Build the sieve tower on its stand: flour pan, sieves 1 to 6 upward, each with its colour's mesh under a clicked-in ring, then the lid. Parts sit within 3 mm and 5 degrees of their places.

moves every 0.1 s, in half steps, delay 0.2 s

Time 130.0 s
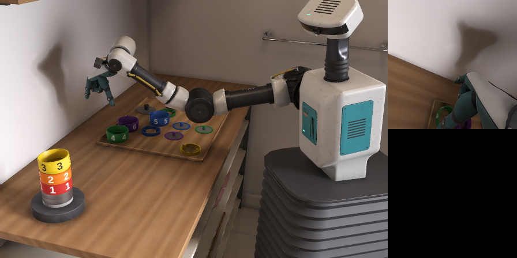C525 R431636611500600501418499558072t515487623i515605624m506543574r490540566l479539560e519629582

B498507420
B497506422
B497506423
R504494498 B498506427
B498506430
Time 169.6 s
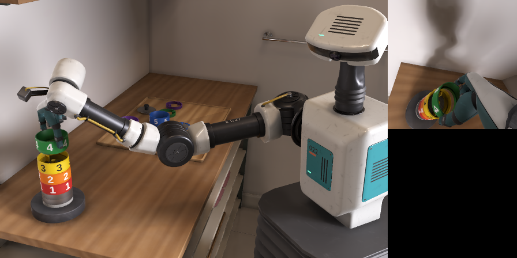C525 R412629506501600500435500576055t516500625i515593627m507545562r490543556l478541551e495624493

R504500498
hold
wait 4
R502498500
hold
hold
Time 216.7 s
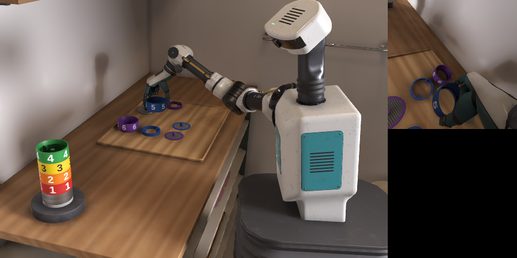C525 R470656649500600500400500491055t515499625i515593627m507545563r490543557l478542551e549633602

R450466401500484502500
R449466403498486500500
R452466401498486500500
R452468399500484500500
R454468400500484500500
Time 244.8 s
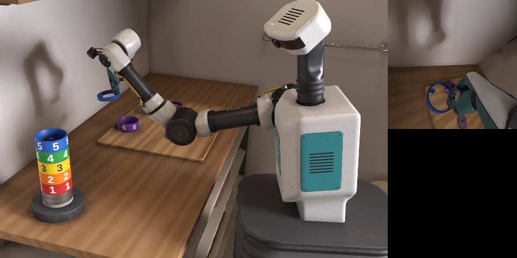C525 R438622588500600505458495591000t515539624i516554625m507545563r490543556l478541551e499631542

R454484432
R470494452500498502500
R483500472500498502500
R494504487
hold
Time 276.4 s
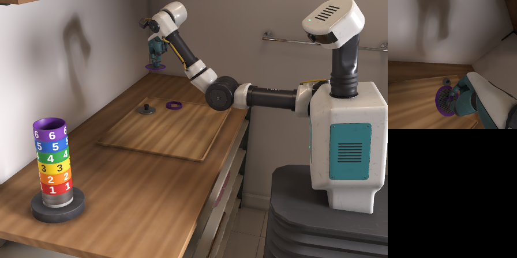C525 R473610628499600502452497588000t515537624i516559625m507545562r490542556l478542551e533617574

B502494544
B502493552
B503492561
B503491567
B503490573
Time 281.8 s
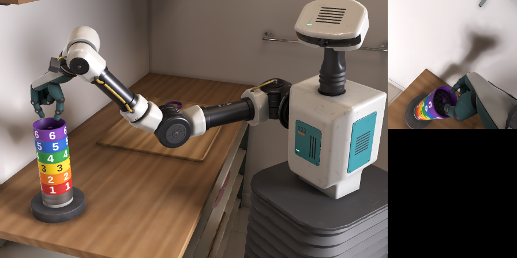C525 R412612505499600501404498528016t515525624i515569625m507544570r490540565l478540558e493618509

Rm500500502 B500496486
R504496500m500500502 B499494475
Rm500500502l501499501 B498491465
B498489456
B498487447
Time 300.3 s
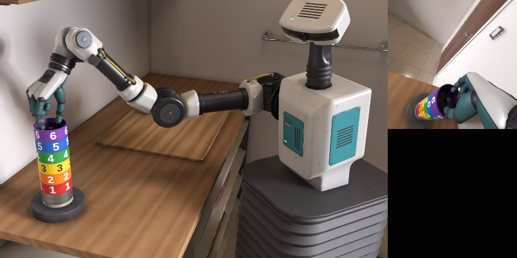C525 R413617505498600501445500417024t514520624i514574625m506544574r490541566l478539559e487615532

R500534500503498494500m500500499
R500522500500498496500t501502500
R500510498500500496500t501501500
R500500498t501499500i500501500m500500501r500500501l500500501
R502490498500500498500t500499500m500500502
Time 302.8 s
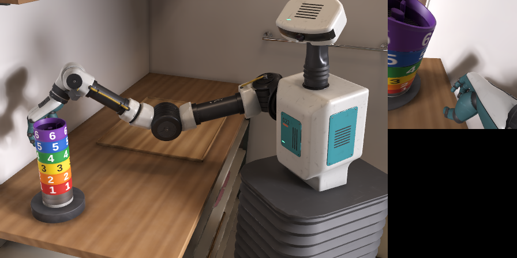C525 R394654541500600499409500458024t515519624i515574625m506544575r490540566l479539559e489636552

R497554512
R501530506
R502514502
R502502500
hold
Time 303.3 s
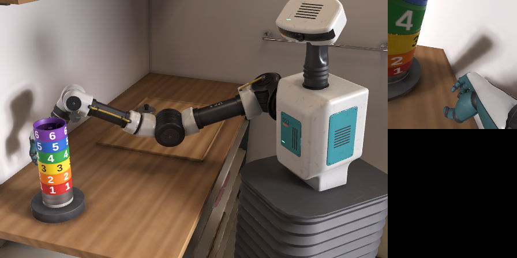C525 R393668544500600499410500457024t515520625i515574625m506544575r490540566l479539559e491640555

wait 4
R504494500
hold
hold
R504496498
B500500499
B498497490
B495493475
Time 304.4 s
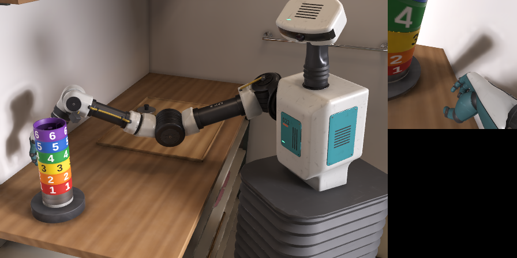C525 R393668544500600499409499457024t515520625i515574625m506544575r490540566l479539559e491641555

R505496505500500500500 B492489458
R505496507 B489486445
B487484437
B487484436
B488485441
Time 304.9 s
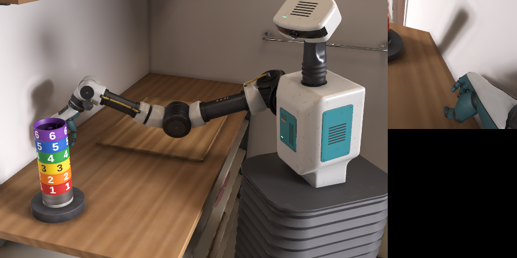C525 R402668586500600500404500473024t515520625i515574625m506544575r490540566l479539559e500641580

B490488451
B493492465
B497496483
B499497490
B499494481
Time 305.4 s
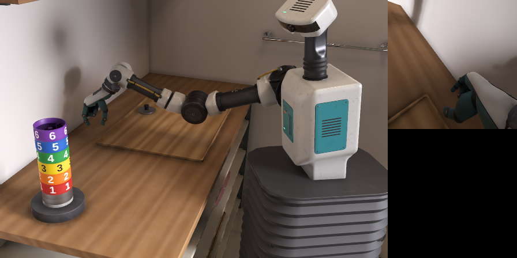C525 R417668623500600499401500489024t515520625i515574625m506544575r490540566l479539559e513641601

B497489464
B494484449
B493481439
B493480436
B493481439
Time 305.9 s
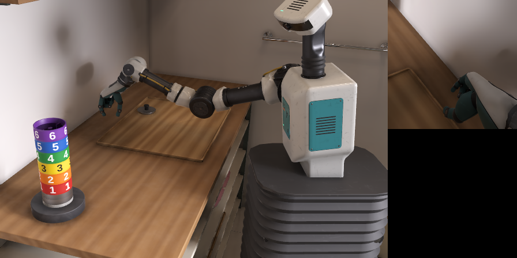C525 R430668650500600500400500501024t515520625i515574625m506544575r490540566l479539559e521641614

B494484447
B496488460
B498493477
hold
hold
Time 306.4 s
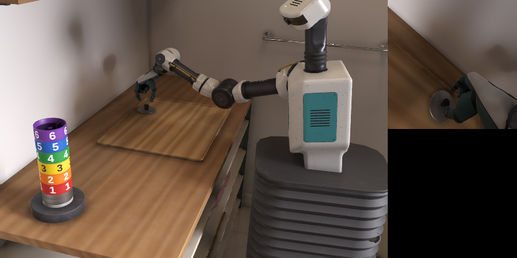C525 R460668691499600499402500521024t515520625i515574625m506544575r490540566l479539559e544641640

hold
hold
hold
hold
hold
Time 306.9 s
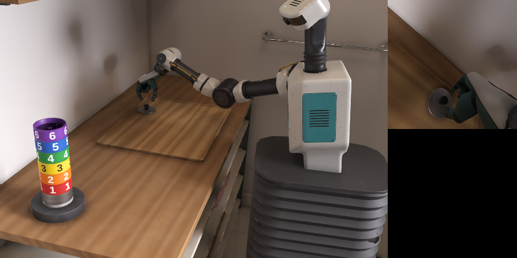C525 R460668691500600500402500521024t515520625i515574625m506544575r490540566l479539559e544641640

hold
hold
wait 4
R500512496
R497528494
R499536494
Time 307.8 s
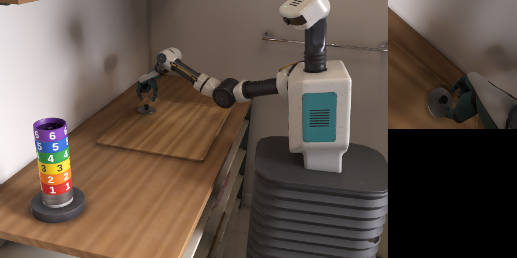C525 R460669691500600500402500521024t515520625i515574625m506544575r490540566l479539559e544641640

R500530496t500505500i500495500
R502522496
R502512496t500505500
R502504496t500505500i500495500
Rt500504500
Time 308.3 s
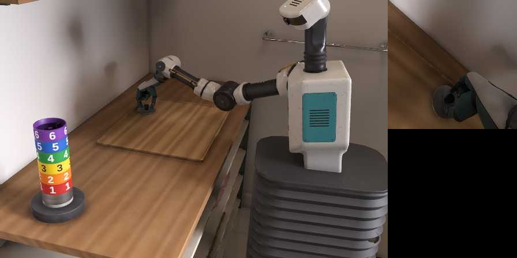C525 R459677691500600500402500521017t515524625i515570625m506544575r490540566l479539559e545643639

Rt500504500i500495500
Rt500505500i500495500
Ri500495500
Rt500505500i500495500
Rt500503500i500497500
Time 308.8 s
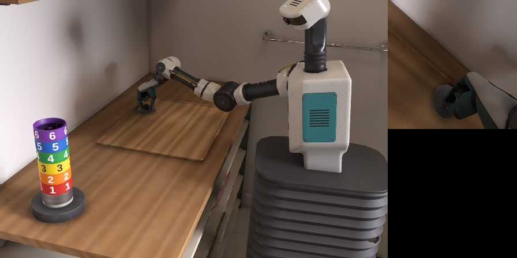C525 R459678690500600500402500521008t515531625i515563626m506544575r490540566l479539559e545644639

R502494496t500506498i501494498m500500499
R502486496t501512496i502488496m500500497r500500497l500501498
R502474498t501517494i503483494l501500497
R502456498m500500497r500500497l501500497
R502442498t501516495i503483494m500500497r500500497l501501497
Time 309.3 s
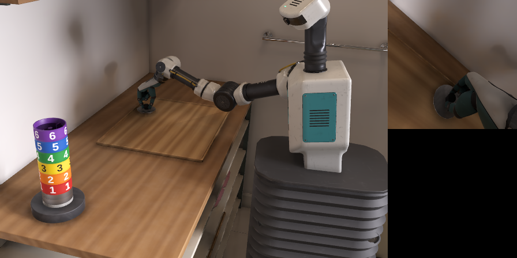C525 R459676690500600500402500521004t516533624i516561625m506544572r490541564l479539558e545643639

R502438496m500500497r500500497l501500498
R502446496500506500500m500500497r500500497l500500498
R502466498500542498500m500500497r500500497l500500498
R502484496500578498500
R503462492502574500500m500500497r500501497l500501498
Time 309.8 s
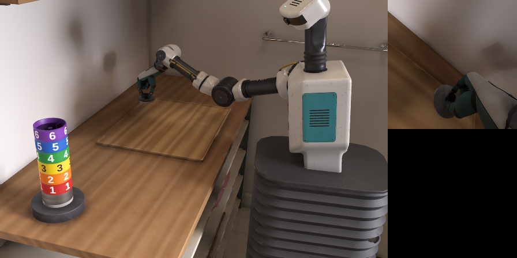C525 R459663691500600500406500533004t515533624i517561625m507544568r490540559l479539554e542640638

R505418493502550502500
R509390493500536500500t502516495m500500497
R511388493500532500500
R509392491500530500500m500501498r499501499l500501499
R507394489500530498500
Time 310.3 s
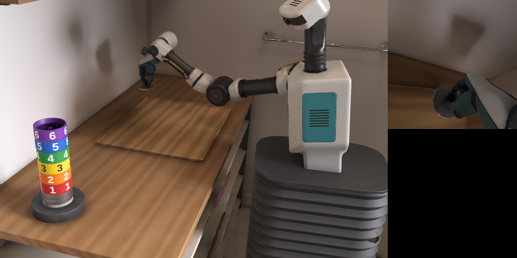C525 R460643690499600500432500574004t515533624i517561625m507544564r490541557l479540552e536633632

R509390489500530498500
R512392487502530500500
R521394480502530500500
R527402473500530500500
R534434468500524500500
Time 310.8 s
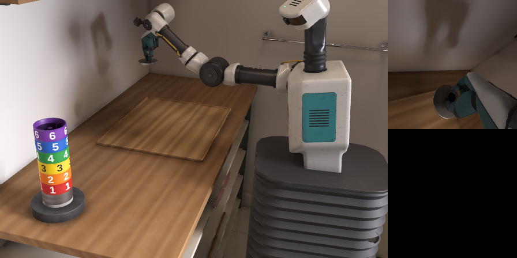C525 R463615687500600500456500590005t516533624i517561625m507545563r490542556l478541551e529612627

R537472464500514500500
R527498473500506498500
R516502486500502498500
R507502493
hold
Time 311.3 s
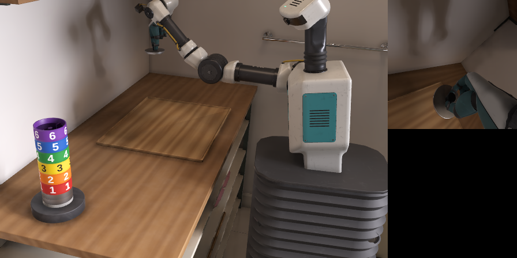C525 R470607680500600500468500595005t516533624i517561625m507545563r490542556l478541551e528612624

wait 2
B500500501
B501501508
B501502518
Rt503516495r500501500 B502503528
B503504537
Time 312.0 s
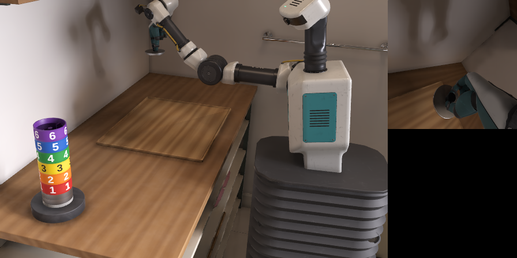C525 R468608678500600500466500594005t516533624i517561625m507545563r490542556l478541551e525613622

B503504547
R502496496 B503505555
B504506562
B505507567
B505508574
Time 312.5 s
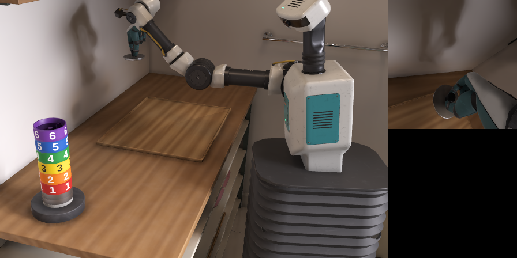C525 R446608650500600500451500587005t517533624i517561625m507545563r490543556l478541551e511613603

B505508577
B505508579
B505508578
B505508578
B505507576
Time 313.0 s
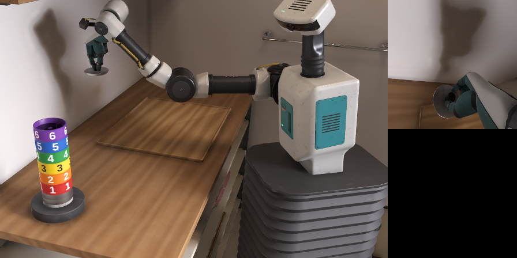C525 R420608595500600500428500569005t517533624i517561625m507545563r490543556l478541551e495613568

B505507573
B505507568
B504506562
B503505555
B503505547
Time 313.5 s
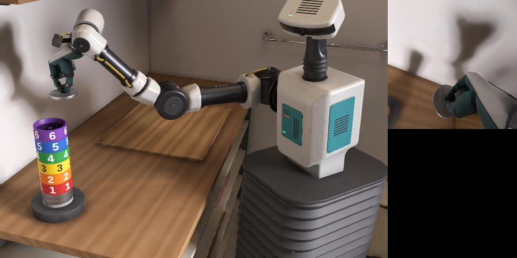C525 R410608538500600500412500547005t517533624i517561625m507545563r490543556l478541551e490613534

B503504537
B502503528
B501501517
B500500507
hold
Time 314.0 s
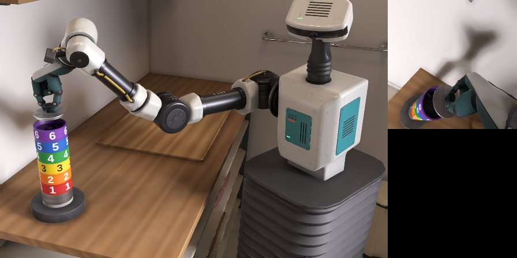C525 R412608507500600500406500533005t517533624i517561625m507545563r490543556l478541551e491613518

hold
hold
hold
hold
R504496502
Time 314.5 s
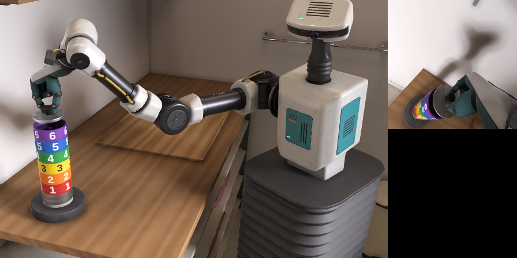C525 R412608506500600500406500533005t517533624i517561625m507545563r490543556l478541551e491613517

hold
hold
hold
R505508495500500504500
R507520493501500508500
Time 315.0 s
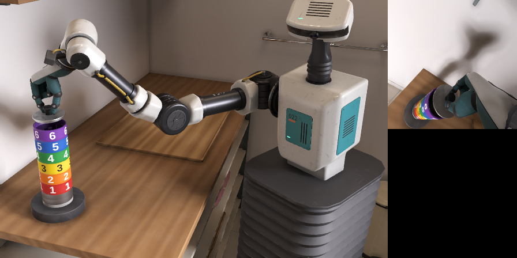C525 R412608507500600500406500533005t517533624i517561625m507545563r490543556l478541551e491613518

R507520495501500506500
R504512498
R502506500
R502506500
hold
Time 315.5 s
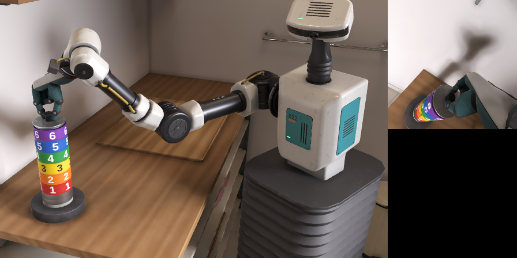C525 R412612505496600501406496533005t517533624i517561625m507545563r490543556l478541551e492619517

R504502500
hold
hold
hold
Rt500508498i500491497
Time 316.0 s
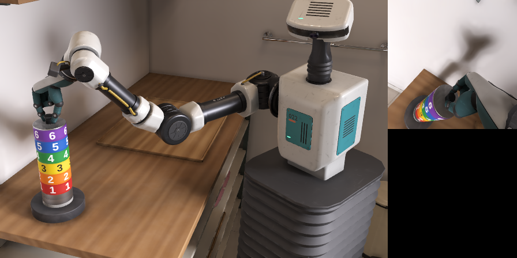C525 R412614506496600500406496533004t517533624i517561625m507545563r490543556l478541551e492620518

R502496500t499500500i500500501
R502494500t500498500i500502500
R504492500t501496500i501504500
R504482500t500490500i500510499m500500502r500499502l500499501
R504470500t499486499i499512499m500499506r500499504l501497503
R504460498t499491500i499508500l501498505
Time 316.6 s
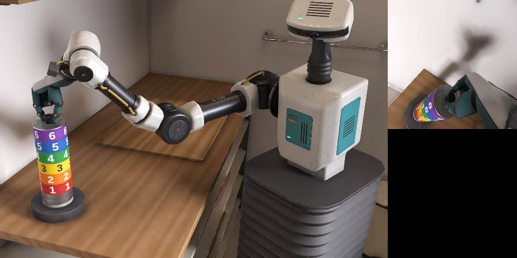C525 R412613506497600501406497533010t517530624i517564626m507545563r490543556l478541551e492619517

R504452498t499496500m500500506r500499506
R504452500t499494500i499506500m500500506r500499505l500500502
R504460500r500499505l500501503
R504472500r500500502
R504482500i500502500r500500502l500500503
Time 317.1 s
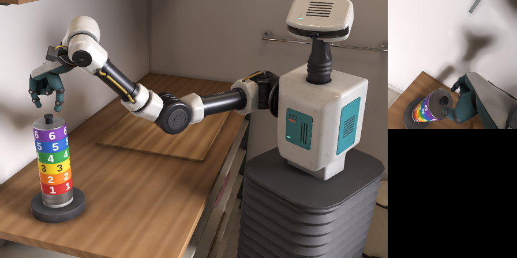C525 R412603506497600501406497533029t515517624i515577625m507544572r490541564l478539556e492609516

R504490500
hold
hold
R517496478l501500500
R529496457
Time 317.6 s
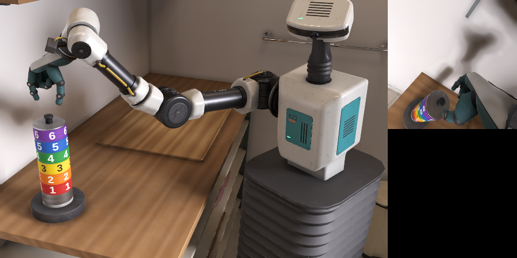C525 R412600506496600501406496533033t515514624i515580625m507544574r490540566l478539559e492607516

R535496448
R532496450
R532496452
R532496452
R530496455
